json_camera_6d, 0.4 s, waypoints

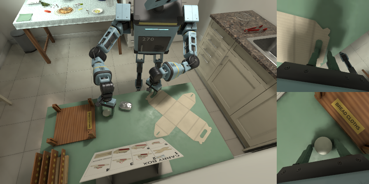R -218 143 925, -13 82 56, -96 -23 12, 72. L 108 1 1036, -2 57 82, -72 -58 38, 29. Base. Camera 873, 2 -57 -82
{"right": {"position": [-0.218, 0.143, 0.925], "rotation": [-0.231, 0.528, -0.817, -0.965, -0.234, 0.121], "gripper": 0.072}, "left": {"position": [0.108, 0.001, 1.036], "rotation": [-0.696, 0.583, -0.418, -0.718, -0.581, 0.383], "gripper": 0.029}, "base": [0.000, 0.000, 0.000]}

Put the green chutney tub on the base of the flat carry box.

{"right": {"position": [-0.219, 0.149, 0.929], "rotation": [-0.226, 0.519, -0.824, -0.966, -0.231, 0.120], "gripper": 0.066}, "left": {"position": [0.105, 0.005, 1.047], "rotation": [-0.696, 0.583, -0.419, -0.718, -0.581, 0.383], "gripper": 0.029}, "base": [0.000, 0.000, 0.000]}
